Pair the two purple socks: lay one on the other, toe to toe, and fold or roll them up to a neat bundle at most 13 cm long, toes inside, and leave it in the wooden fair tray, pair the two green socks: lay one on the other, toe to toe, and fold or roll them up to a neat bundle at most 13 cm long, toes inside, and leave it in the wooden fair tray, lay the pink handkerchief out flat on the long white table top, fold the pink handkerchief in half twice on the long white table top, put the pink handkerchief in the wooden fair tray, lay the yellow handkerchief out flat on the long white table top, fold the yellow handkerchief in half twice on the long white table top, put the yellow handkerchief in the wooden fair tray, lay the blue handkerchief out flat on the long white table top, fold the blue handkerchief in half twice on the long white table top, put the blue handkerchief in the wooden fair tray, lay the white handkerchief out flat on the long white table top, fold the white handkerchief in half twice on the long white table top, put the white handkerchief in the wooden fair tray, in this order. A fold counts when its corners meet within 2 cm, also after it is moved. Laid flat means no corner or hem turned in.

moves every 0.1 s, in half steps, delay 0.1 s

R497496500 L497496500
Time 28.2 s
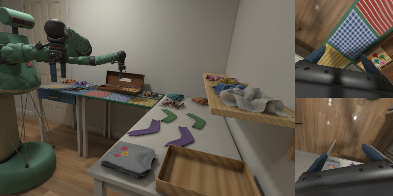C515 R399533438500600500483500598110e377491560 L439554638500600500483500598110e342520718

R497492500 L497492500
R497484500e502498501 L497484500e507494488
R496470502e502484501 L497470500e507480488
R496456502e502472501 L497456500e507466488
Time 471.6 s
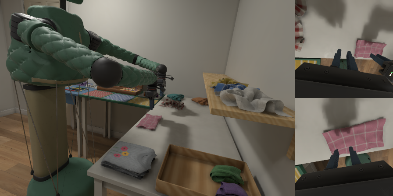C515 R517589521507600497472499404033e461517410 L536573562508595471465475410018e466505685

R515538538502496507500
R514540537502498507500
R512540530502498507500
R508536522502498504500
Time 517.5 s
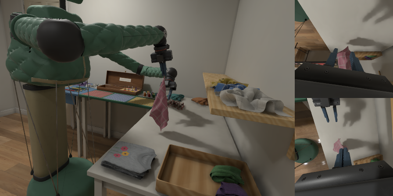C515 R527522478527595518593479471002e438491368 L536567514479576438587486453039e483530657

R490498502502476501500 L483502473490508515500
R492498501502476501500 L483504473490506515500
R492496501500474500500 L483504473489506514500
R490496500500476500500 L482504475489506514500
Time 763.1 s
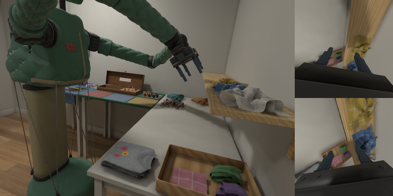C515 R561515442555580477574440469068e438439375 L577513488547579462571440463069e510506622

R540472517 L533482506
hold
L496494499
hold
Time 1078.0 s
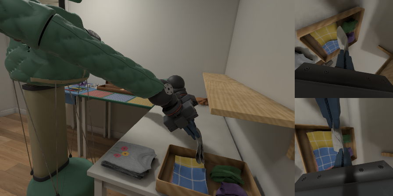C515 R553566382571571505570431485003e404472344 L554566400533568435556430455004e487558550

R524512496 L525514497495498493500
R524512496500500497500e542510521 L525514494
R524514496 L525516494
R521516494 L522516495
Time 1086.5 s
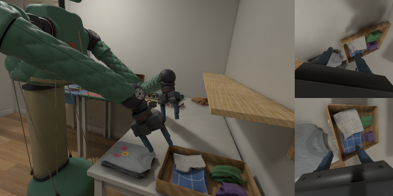C515 R520578380554584497581447473070e387471337 L534570431511588454564458436070e489560571

hold
hold
R475480516498500499508 L480486535500496497508
R449464528498500499516e475490493 L462476567501494496516
R433456536498502499500 L449472585501494496500
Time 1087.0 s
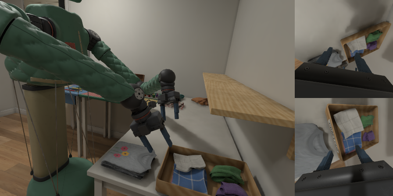C515 R518577381554584496581447473074e385471337 L533570433512588454565458436070e489561573

R434456537497502500508 L449472582501494496516
R437462534 L453476580501494496500
R439462531499500502508 L454476579501494496508
R441462529e468488495 L456476577501496496500
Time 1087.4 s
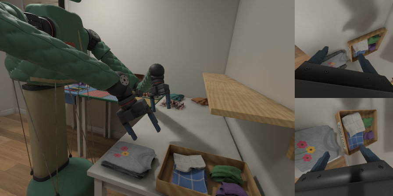C515 R503567388554584495580447473102e371469333 L522564452518587455566455440102e485564592

R440460533499500502508 L453476580501496496508
R437458534497502500500 L453474583501494496500
R441460532 L456474577501494496500
R461476520 L471484549
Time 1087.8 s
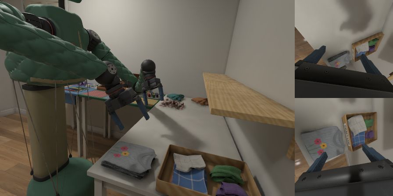C515 R492561394554584493580446473110e364468332 L514560467523587456567453442110e483565604

R485490509
hold
hold
hold
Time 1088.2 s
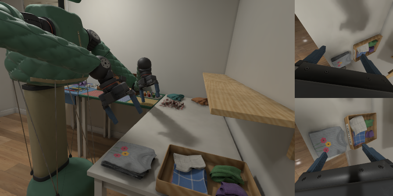C515 R487558396554584493580446473110e361468332 L510558472524587457567453442110e482565608

hold
hold
L496496505
hold
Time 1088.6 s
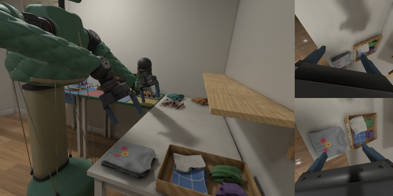C515 R487558396554584493580446473110e360468332 L510558473524587457567453442110e482565609

L499498502
hold
hold
hold
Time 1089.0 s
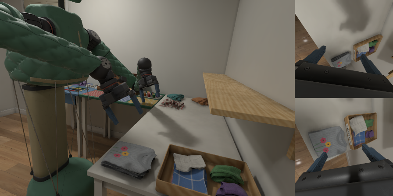C515 R487558396554584493580447473110e361468332 L510558473524587457567453442110e482565608

hold
hold
hold
hold
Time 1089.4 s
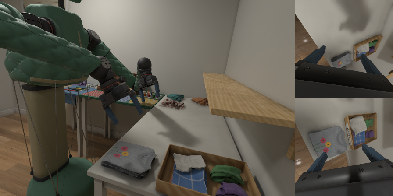C515 R487558396554584493580446473110e361468332 L510558473524587457567453442110e482565608

hold
hold
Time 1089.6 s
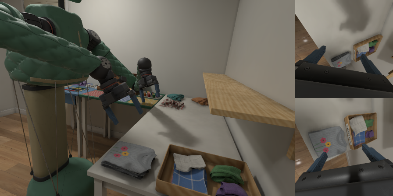C515 R487558396554584493580446473110e361468332 L510558473524587457567453442110e482565608

hold
hold
hold
hold
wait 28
done
